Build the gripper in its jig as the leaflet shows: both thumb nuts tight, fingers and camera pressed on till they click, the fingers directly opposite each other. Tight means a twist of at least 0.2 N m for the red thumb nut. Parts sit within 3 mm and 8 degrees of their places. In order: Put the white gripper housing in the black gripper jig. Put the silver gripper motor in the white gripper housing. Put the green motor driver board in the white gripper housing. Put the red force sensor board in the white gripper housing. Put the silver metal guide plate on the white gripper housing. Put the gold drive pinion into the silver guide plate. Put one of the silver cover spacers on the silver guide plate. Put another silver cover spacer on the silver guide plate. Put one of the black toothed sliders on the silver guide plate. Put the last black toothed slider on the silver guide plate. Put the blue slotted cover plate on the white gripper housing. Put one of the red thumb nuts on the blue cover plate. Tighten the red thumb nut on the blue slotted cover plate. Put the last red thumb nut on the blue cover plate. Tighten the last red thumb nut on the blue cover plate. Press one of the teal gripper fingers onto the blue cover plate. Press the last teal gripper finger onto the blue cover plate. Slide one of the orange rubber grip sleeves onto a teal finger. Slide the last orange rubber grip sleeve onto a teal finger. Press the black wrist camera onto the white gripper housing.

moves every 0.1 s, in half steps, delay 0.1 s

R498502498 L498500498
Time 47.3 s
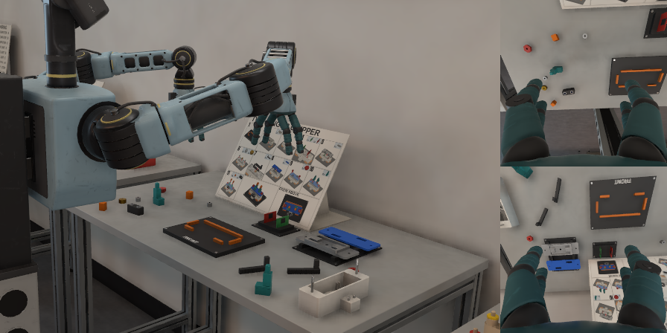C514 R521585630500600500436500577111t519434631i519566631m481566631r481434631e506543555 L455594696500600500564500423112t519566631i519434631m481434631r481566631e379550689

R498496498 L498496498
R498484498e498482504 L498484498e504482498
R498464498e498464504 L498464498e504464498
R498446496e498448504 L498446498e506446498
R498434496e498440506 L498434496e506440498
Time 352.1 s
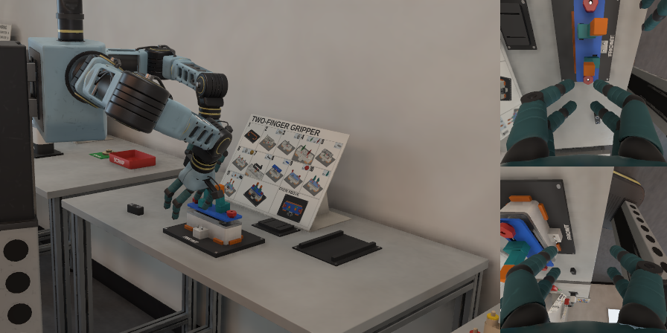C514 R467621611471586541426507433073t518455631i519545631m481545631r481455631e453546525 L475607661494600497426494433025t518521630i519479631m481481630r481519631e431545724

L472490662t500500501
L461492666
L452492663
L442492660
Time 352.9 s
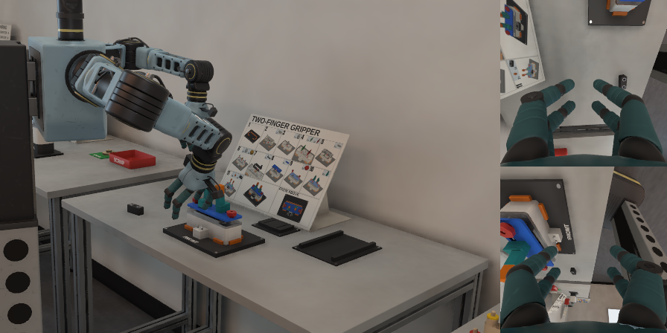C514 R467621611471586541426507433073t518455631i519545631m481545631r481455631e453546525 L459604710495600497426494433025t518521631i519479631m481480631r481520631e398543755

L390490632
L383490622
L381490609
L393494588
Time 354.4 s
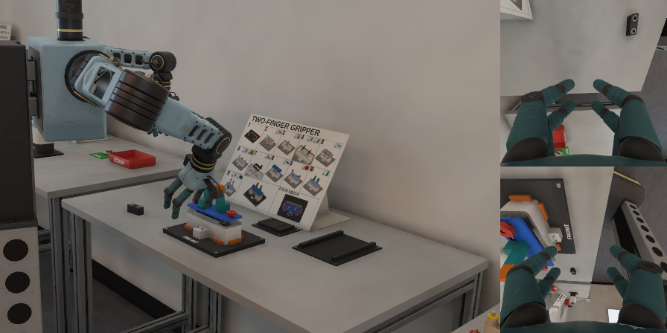C514 R467621612471586541426507433073t518455631i519545631m481545631r481455631e453546525 L430601738494600497426494433025t518521631i519479631m481480631r481521631e360544760

hold
L498502498
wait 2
R488502523496486498500
R474502548492470493500
R455502589489448489500
R439502622485428483500e628588616
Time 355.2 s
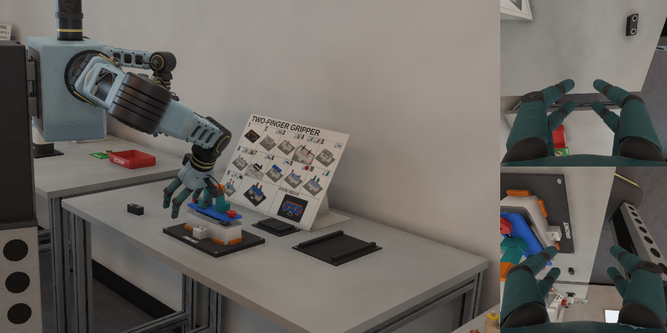C514 R466621614469587538430506429073t518455631i519545631m481545631r481455631e456548527 L430601737494600497426494433025t518521631i519479631m481480631r481521631e360544760

R427504645486416479500e642598665
R420508656486408475500e639588709
R416516658488406471500
R414524658492406469500
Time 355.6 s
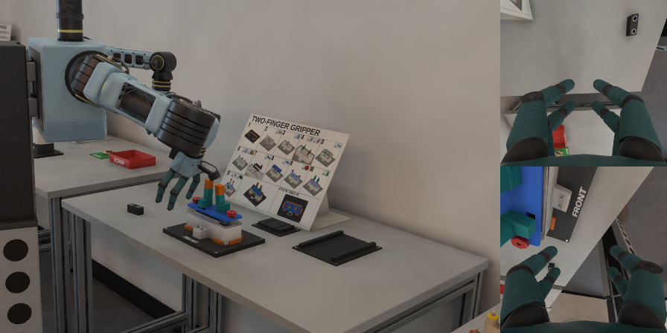C514 R456622633466592517465505406073t518455631i519545631m481545631r481455631e476562548 L430601738494600498426494433025t518521631i519479631m481480631r481521631e360544760

R412532658496406470500
R412540656500408470500
R414550652504408470500
R415558648508410471500
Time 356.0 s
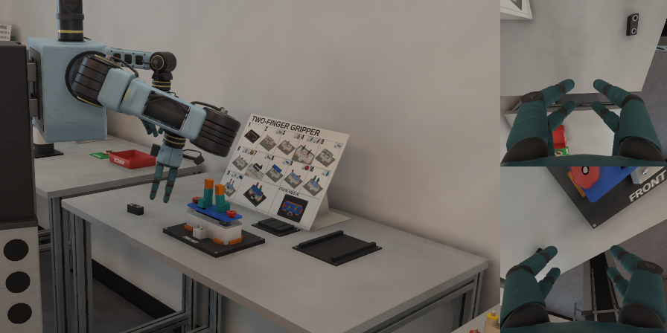C514 R443627657477597498515502401073t518455631i519545631m481545631r481455631e484571587 L430601738494600497426494433025t518521631i519479631m481480631r481521631e360545760

R417564642512412473500
R422564637514416477500
R433558615515428481500
R447546590513444485500
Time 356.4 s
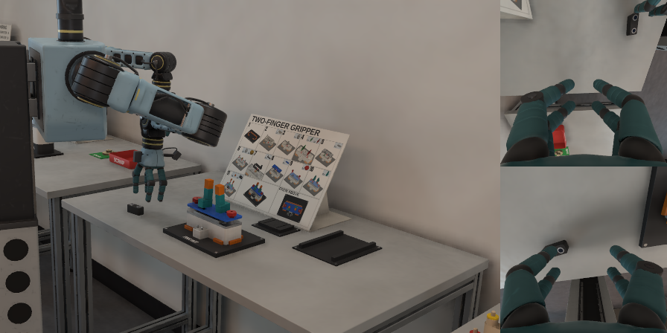C514 R430636680493600494559499420073t518455631i519545631m481545631r481455631e474573619 L430601738494600497426494433025t518521631i519479631m481480631r481521631e360545760

R468530556511464491500
hold
hold
R498504500
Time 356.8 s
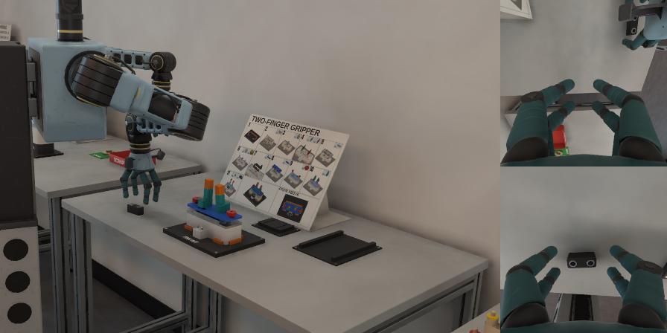C514 R424642692501600498577498437073t518455631i519545631m481545631r481455631e465573630 L430601738494600497426494433025t518521631i519479631m481480631r481521631e360545760

hold
hold
hold
hold
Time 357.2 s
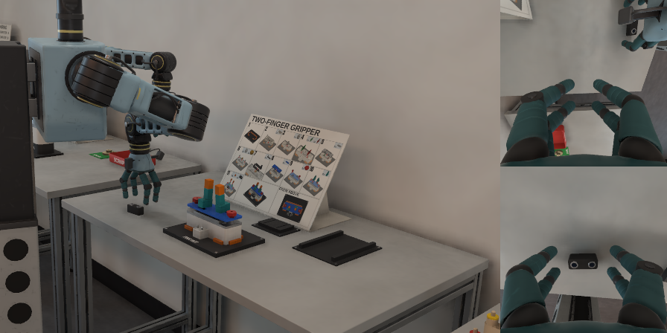C514 R424642692501600499578499437073t518455631i519545631m481545631r481455631e465573630 L430601738494600497426494433025t518521631i519479631m481480631r481521631e360545760

hold
R500502496
hold
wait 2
R498518498
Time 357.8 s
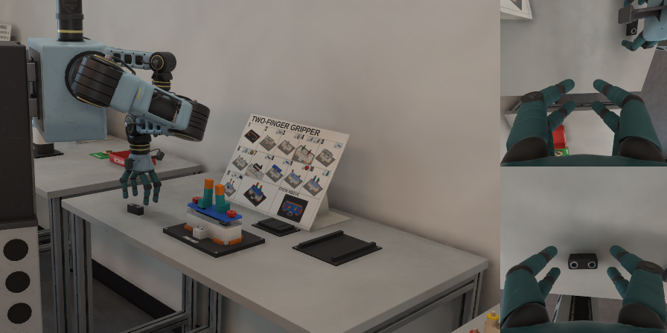C514 R424642692500600499578499437073t518455631i519545631m481545631r481455631e465573630 L430601738494600497426494433025t518521631i519479631m481480631r481521631e360545760

R498532498502500500500
R498540498
R498536498
R498526498
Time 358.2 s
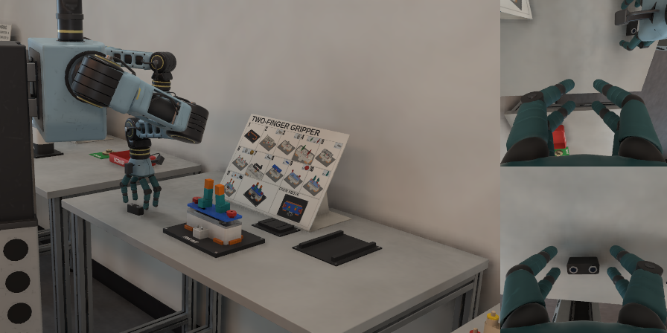C514 R424646692500600500578500437073t518455631i519545631m481545631r481455631e465574630 L430601738494600497426494433025t518521631i519479631m481480631r481521631e360545760

hold
hold
hold
hold
R500502498500498502500t500506500i500494500m500495500r500505500
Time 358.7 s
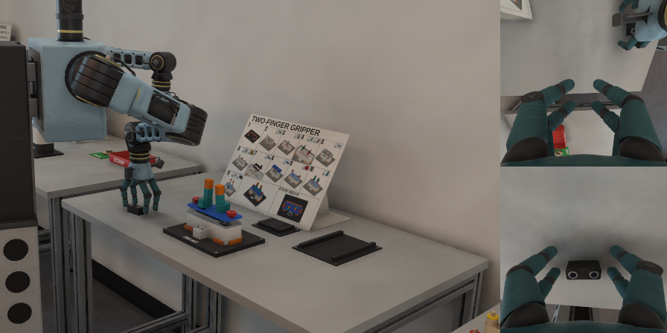C514 R424648692500600500578500437073t518455631i519545631m481545631r481455631e464576630 L430601738494600497426494433025t518521631i519479631m481480631r481521631e360545760

R500502500t500512500i500488500m500489500r500511500
Rt500512500m500489500r500511500
Rt500512500i500488500m500489500r500511500
Rt500507500i500489500m500488500r500512500
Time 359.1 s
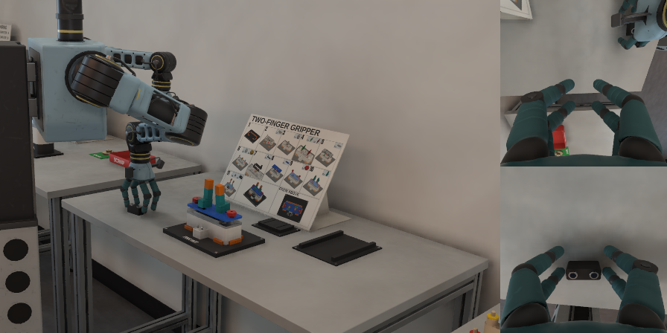C514 R424649692499600500578500438049t518468631i519534631m481535632r481465631e464576630 L430601738494600497426494433025t518521631i519479631m481480631r481521631e360545760

R500498498t500505500i500495500m500495500r500505500
R500482498t500504500i500495500m500500499r500499500
R500462496500504500500t500507498i500490497m500487497r500513497
R505438482500518500500t500516494i500475491m500471491r500529491
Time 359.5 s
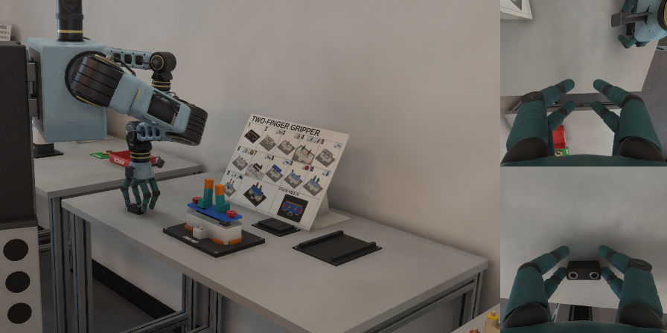C514 R424647692499600500578500438037t518473631i519527631m481534632r481466632e464575630 L430601738494600497426494433025t518521631i519479631m481480631r481521631e360545760

R511424467500538500500t500524490i500464482m500459483r500542482
R518432443500566500500t500517493i500473487m500462485r500539485
R524448424500588500500t500488505i500517506m500493500r500507500
R529466410498604500500m500491500r500508500
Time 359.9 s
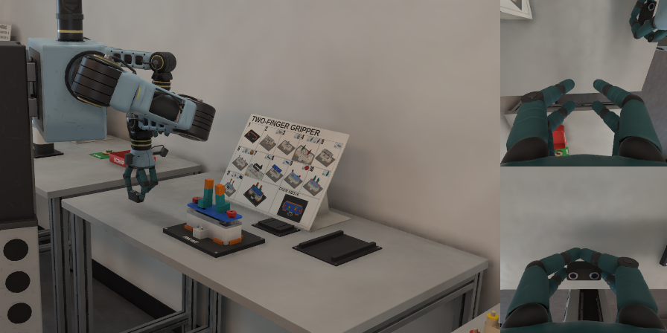C514 R426636686499600501558501419000t518489626i519503623m481532631r481468631e471572624 L430601738494600497426494433025t518521631i519479631m481480631r481521631e360545760

R531474404498610500500m500490500r500510500
R531478404498614500500m500487499r500512499
R531480404498616500500m500486498r500514498e529522408
R533480406496616502500m500485498r500516498
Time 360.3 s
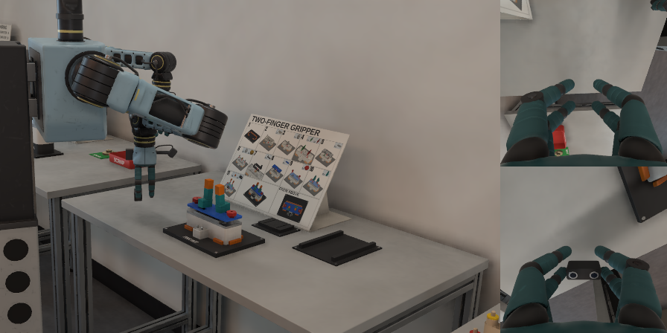C514 R431631672500600502503502400032t518475631i519524631m481532632r481467632e478574610 L430601738494600497426494433025t518521631i519479631m481480631r481521631e360545760

R537480409496616502500m500483497r500517497
R543480413496614502500m500482497r500518497
R546480415498614500500m500481496r500519496
R552480420498616500500m500479496r500521496
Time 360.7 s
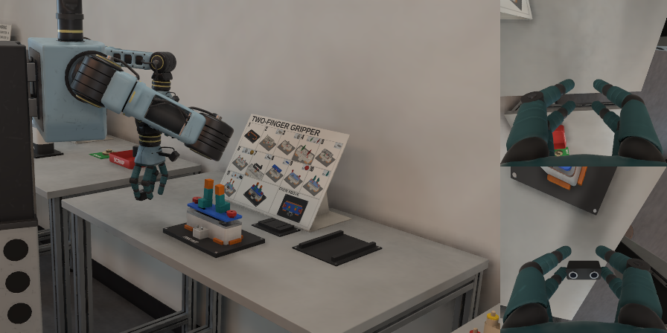C514 R438628659499600501445500417033t518475631i519525631m481532632r481468632e481577595 L430601738494600497426494433025t518521631i519479631m481480631r481521631e360545760

R556480424498616500500m500478495r500522495
R561480430496616500500m500477495r500523495
R567482435496614500500m500476494r500525494
R571482439496614500500m500474493r500526493
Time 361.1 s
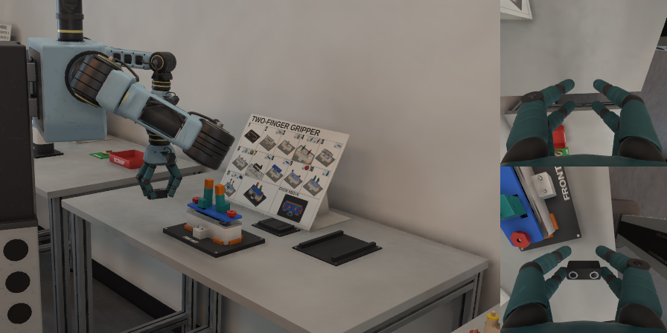C514 R447624648499600501407500464033t518475631i519525631m481532632r481468632e481577579 L430601738494600497426494433025t518521631i519479631m481480631r481521631e360545760

R573480441498614500500m500473493r500527493
R575480441498614500500m500472492r500528492
R574480443498614500500m500471491r500529491
R576482444498614500500m500470491r500530490
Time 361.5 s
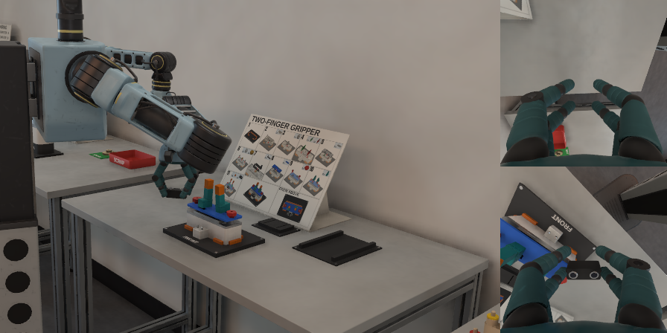C514 R457621641499600500401499517033t518475631i519525631m481532632r481468632e480576569 L430601738494600497426494433025t518521631i519479631m481480631r481521631e360545760

R572490447498608498500m500469490r500531489
R557520456498588498500m500468489r500532489
R540554469500562498500m500466488r500533488
R521572482500534500500m500465488r500534488
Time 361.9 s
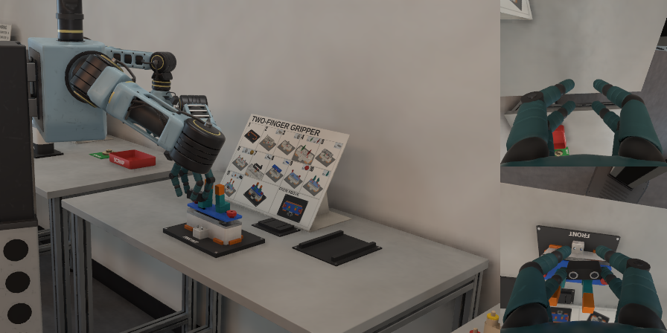C514 R469622633499600500427500569033t518475631i519525631m481532632r481468632e477573557 L430601738494600497426494433025t518521631i519479631m481480631r481521631e360545760

R509574491m500464487r500535487
R502568496m500463486r500536486
R498560498m500462485r500537485
R498542498m500461485r500538485
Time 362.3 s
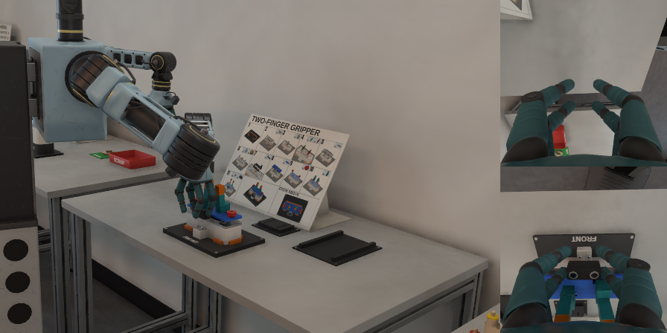C514 R471633632499600500432500574033t518475631i519525631m481532632r481468632e474576556 L430601738494600497426494433025t518521631i519479631m481480631r481521631e360545760

Rm500460484r500539484
R498510498m500459483r500540483
Rr500541483
Rm500458482
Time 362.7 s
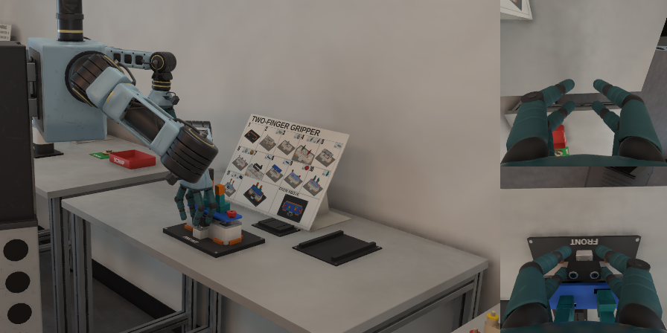C514 R471636632499600500432500574033t518475631i519525631m481532632r481469632e474577555 L430601738494600497426494433025t518521631i519479631m481480631r481521631e360545760

Rm500457482r500542482
Rr500543482
R496502498500500498500m500456481r500543481
R494504498r500544481
R492508497
R494512498
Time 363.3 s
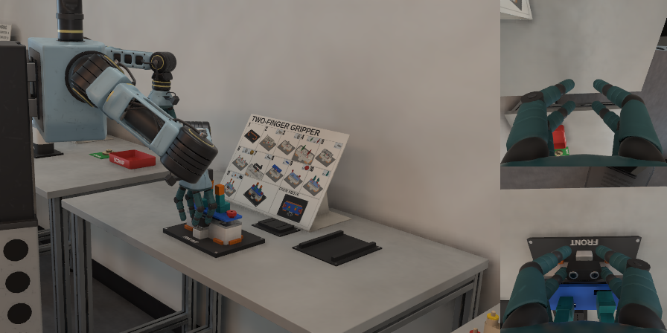C514 R470636632500600500432500574033t518475631i519525631m481532632r481469632e473577555 L430601738494600497426494433025t518521631i519479631m481480631r481521631e360545760

R496514498
R498514500
R500514500
R500514500
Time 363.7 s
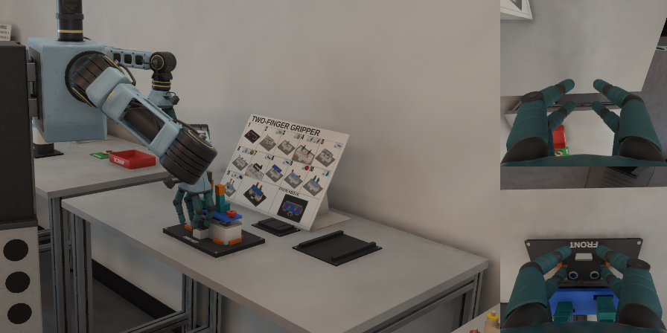C514 R470638632500600500432500573033t518475631i519525631m481532632r481469632e473578555 L430601738494600497426494433025t518521631i519479631m481480631r481521631e360545760

hold
hold
R498504498
hold
hold
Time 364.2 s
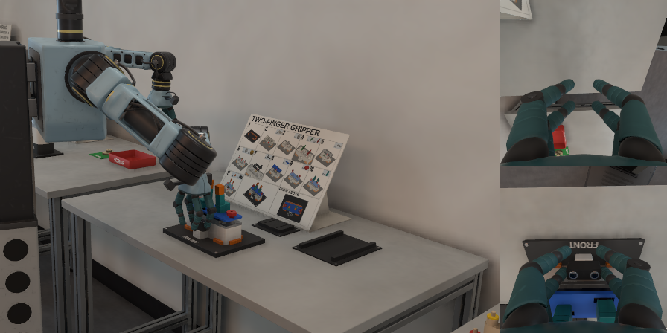C514 R470639632500600500432500573033t518475631i519525631m481532632r481469632e473578556 L430601738494600497426494433025t518521631i519479631m481480631r481521631e360545760

R498508498
R498512498
R498516498
R498520498500500500500
hold
R498520498
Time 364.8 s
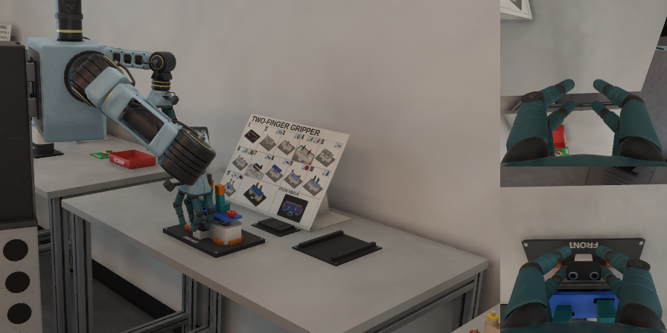C514 R470640632501600501432500574033t518475631i519525631m481531632r481468632e473578555 L430601738494600497426494433025t518521631i519479631m481480631r481521631e360544760

hold
R498520498r500544481
R498520498
hold
R500522498
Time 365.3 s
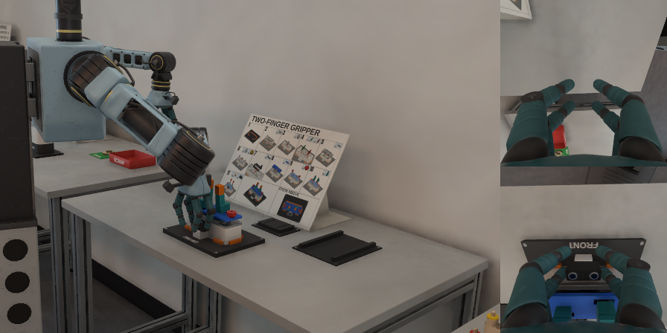C514 R470640632502600501432500574033t518475631i519525631m481531632r481468632e473579555 L430601738494600497426494433025t518521631i519479631m481480631r481521631e360545760

hold
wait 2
R500512496t500486500i500514500m500468488r500533488
R500504496t500474500i500526500m500480495r500522495
R500502496t500472500i500529500m500488499r500514499
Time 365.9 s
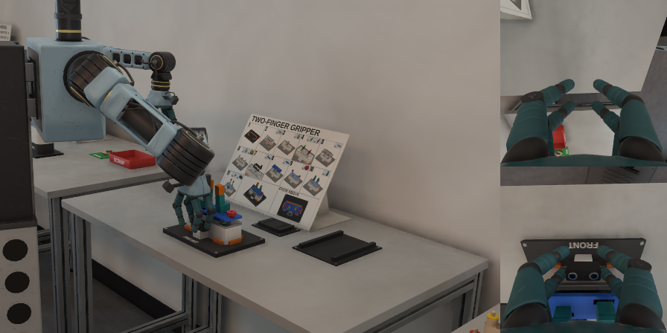C514 R470640632502600501432500574054t518464632i519534631m481532631r481468631e473579555 L430601738494600497426494433025t518521631i519479631m481480631r481521631e360545760

Rm500492501r500509501
R498504498m500496501r500505501
Rm500500502r500501502
Rm500504501r500496501
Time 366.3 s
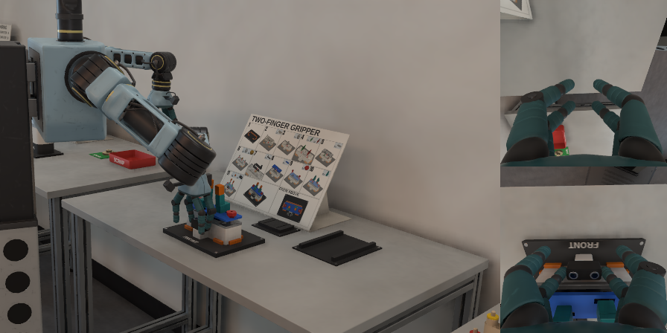C514 R470640632501600501432500573092t518445631i519554631m481534633r481467633e473578555 L430601738494600497426494433025t518521631i519479631m481480631r481521631e360545760

Rm500508501r500493501
Rm500511500r500489500
Rm500516498r500484498
R498494498m500515497r500484497
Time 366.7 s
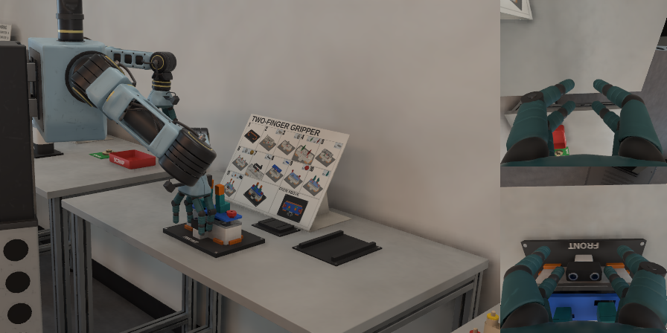C514 R470640632500600500432500574093t518445631i519555631m481542634r481459634e473579555 L430601738494600497426494433025t518521631i519479631m481480631r481521631e360545760

R498478498
R500460498
R500444498
R500428500r500498500
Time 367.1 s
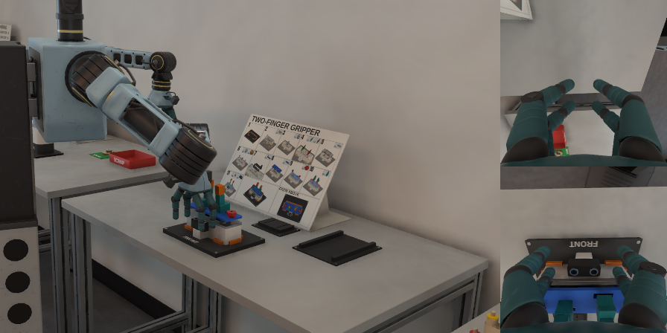C514 R470635632500600500432500573093t518445631i519555631m481554631r481446631e473577555 L430601738494600497426494433025t518521631i519479631m481480631r481521631e360545760

R498408500500498500500m500501500
R498388498500496500500
R498364498500494500500
R500350498500492500500e533450518
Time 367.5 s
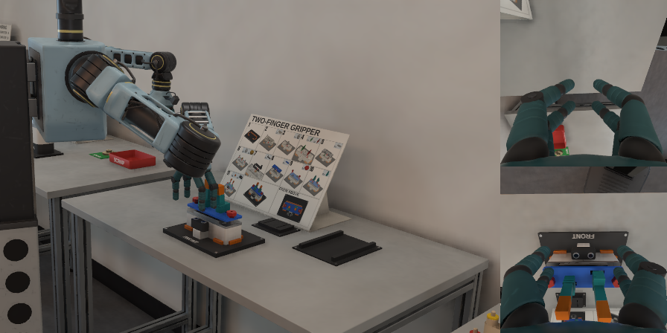C514 R470619632501600501431500573093t518445631i519555631m481555631r481445631e476573555 L430601738494600497426494433025t518521631i519479631m481480631r481521631e360545760

R498344498500492500500e540426523
R498352498498492500500e542410523
R498376498e535414519
R498408498498496502500e525426514
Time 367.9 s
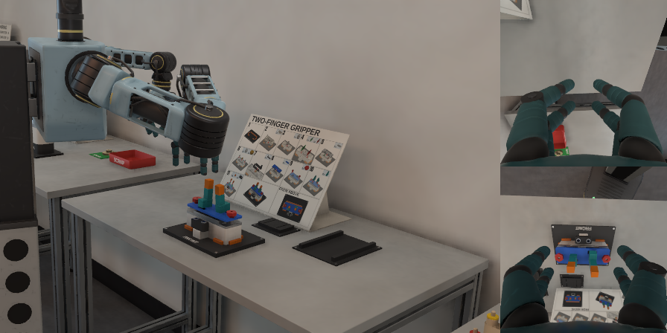C514 R470596632501600501428500570093t518445631i519555631m481555631r481445631e482561558 L430601738494600497426494433025t518521631i519479631m481480631r481521631e360544760

R498446498 Le504496498
R498474496
hold
hold
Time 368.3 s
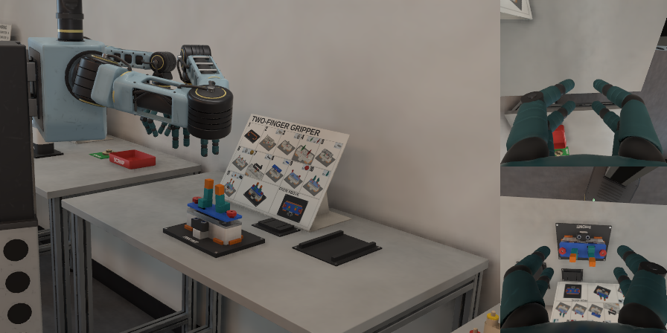C514 R470589632500600500428500569093t518445631i519555631m481555631r481445631e483555559 L430601738494600497426494433025t518521631i519479631m481480631r481521631e360544760

hold
hold
hold
hold
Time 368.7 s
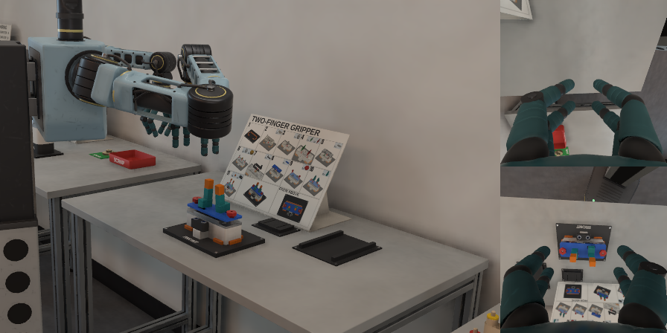C514 R470588631500600500428500569093t518445631i519555631m481555631r481445631e483555559 L430601738494600497426494433025t518521631i519479631m481480631r481521631e360544760

hold
hold
hold
hold
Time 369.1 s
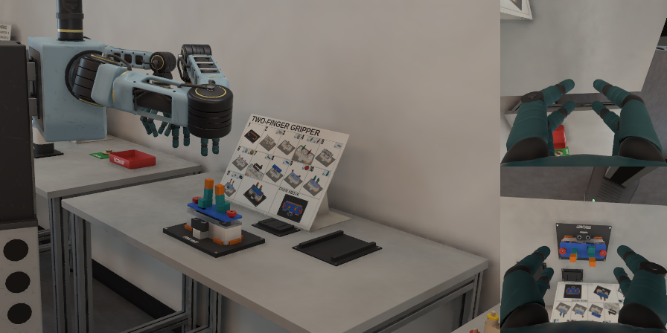C514 R470588631500600500428500569093t518445631i519555631m481555631r481445631e483555559 L430601738494600497426494433025t518521631i519479631m481480631r481521631e360544760

done
